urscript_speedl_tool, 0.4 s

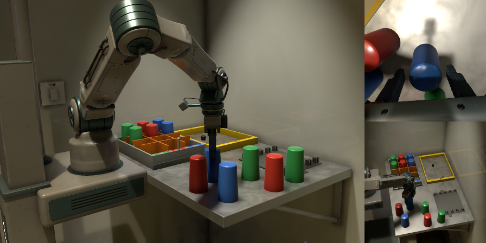R 84 322 1043, 0 100 0, 9 0 100, 65. Base. Camera 413, -1 21 98, 100 3 0

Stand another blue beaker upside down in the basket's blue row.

speedl(in_tool([0.000, 0.000, 0.005, 0.00, 0.00, 0.00]), a=5)
rq_move(150)
set_base([0.000, 0.000, 0.000])
